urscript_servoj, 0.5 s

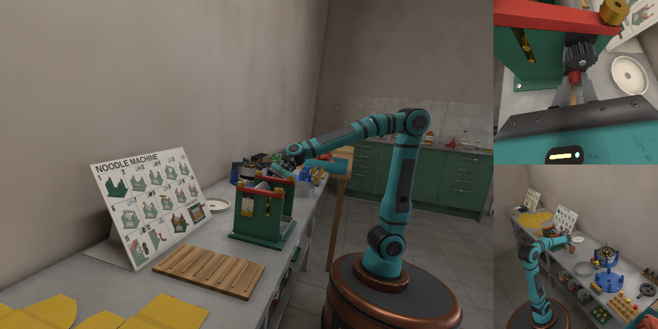R joints -22 -5 120 60 40 66, 603 355 107, 31 73 -62, 92 -6 39, 22. Base. Camera 375 1461 455, 28 -94 -21, -95 -31 8
servoj([-0.3878, -0.0879, 2.0925, 1.0458, 0.6959, 1.1476])
rq_move(205)
set_base([0.000, 0.000, 0.0000])

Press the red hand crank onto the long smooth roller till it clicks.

servoj([-0.3813, -0.0915, 2.0949, 1.0458, 0.7030, 1.1435])
rq_move(255)
